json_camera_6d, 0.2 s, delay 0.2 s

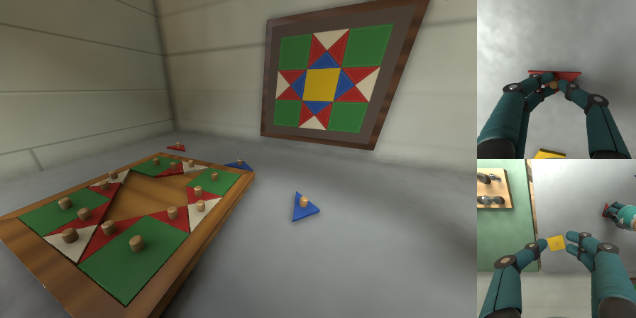R 549 -61 -92, 0 92 40, -92 -16 36, 29, tips 0 -23 146, 12 23 147, -12 22 147. L 328 149 116, 0 91 41, -17 -41 90, 4, tips 0 10 145, 12 -12 146, -12 -9 146. Base. Camera 210, 0 -91 -41
{"right": {"position": [0.549, -0.061, -0.092], "rotation": [-0.397, 0.367, -0.841, -0.918, -0.156, 0.365], "gripper": 0.029, "thumb": [0.000, -0.023, 0.146], "index": [0.012, 0.023, 0.147], "middle": [-0.012, 0.022, 0.147]}, "left": {"position": [0.328, 0.149, 0.116], "rotation": [-0.985, 0.075, -0.158, -0.175, -0.408, 0.896], "gripper": 0.004, "thumb": [0.000, 0.010, 0.145], "index": [0.012, -0.012, 0.146], "middle": [-0.012, -0.009, 0.146]}, "base": [0.000, 0.000, 0.000]}

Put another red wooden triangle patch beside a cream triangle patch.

{"right": {"position": [0.549, -0.061, -0.092], "rotation": [-0.397, 0.367, -0.841, -0.918, -0.156, 0.365], "gripper": 0.029, "thumb": [0.000, -0.023, 0.146], "index": [0.012, 0.023, 0.147], "middle": [-0.012, 0.022, 0.147]}, "left": {"position": [0.311, 0.108, 0.106], "rotation": [-0.999, 0.021, -0.038, -0.043, -0.414, 0.909], "gripper": 0.000, "thumb": [0.000, 0.006, 0.144], "index": [0.012, -0.008, 0.146], "middle": [-0.012, -0.007, 0.145]}, "base": [0.000, 0.000, 0.000]}
